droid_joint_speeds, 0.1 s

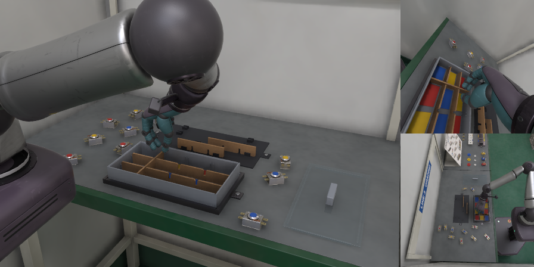R joints 89 69 72 112 -34 46 -83, 416 -116 70, 12 2 -99, 29 95 5, 14, tips 15 33 124, 24 61 125, 6 62 126, -10 40 66, -22 39 59. Torso joints 691. Camera -325 -510 501, 84 33 -43, 37 -93 0

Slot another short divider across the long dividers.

[-0.04, -0.14, -0.11, -0.10, 0.09, -0.37, 0.43, 0.85, 0.000, 0.000, 0.000, 0.000, 0.000, 0.000, 0.000, 0.000, 0.000, 0.000, 0.000, 0.000, 0.000, 0.000, 0.000, 0.000]
